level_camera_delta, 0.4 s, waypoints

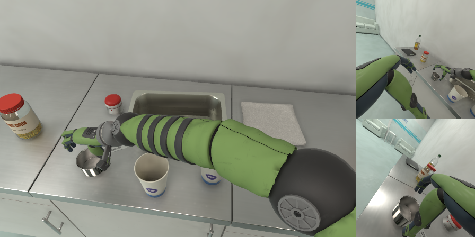R -269 606 400, -24 96 16, -91 -28 31, 102, tips 15 -15 144, 23 102 144, 6 102 143. L -265 382 -39, 36 68 64, 85 5 -53, 118, tips 15 27 141, 23 -110 144, 6 -110 144. Camera 675, -1 74 67, 100 1 0

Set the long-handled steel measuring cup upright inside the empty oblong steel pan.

R497533500500500499491t499503501i500491500m500492500 L500500500500500500500
